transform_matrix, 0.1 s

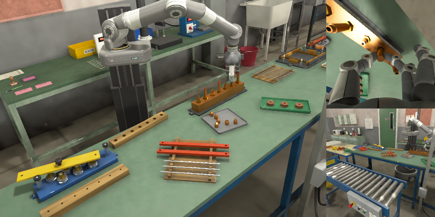R 109 662 112, 0 2 -100, -94 33 1, 16, tips 0 -21 175, 30 94 176, 0 19 178, -30 95 176. Base. Camera 1590 191 801, -87 2 -50, 7 99 -9
matrix: -0.334 -0.943 -0.004 0.109 -0.942 0.333 0.025 0.662 -0.022 0.012 -1.000 0.112; gripper: 0.016; thumb: 0.000 -0.021 0.175; index: 0.030 0.094 0.176; middle: 0.000 0.019 0.178; ring: -0.030 0.095 0.176
base: 0.000 0.000 0.000

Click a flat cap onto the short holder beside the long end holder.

matrix: -0.333 -0.943 -0.002 0.109 -0.943 0.333 0.002 0.662 -0.001 0.003 -1.000 0.122; gripper: 0.020; thumb: 0.000 -0.024 0.174; middle: 0.000 0.021 0.177; ring: -0.030 0.095 0.177
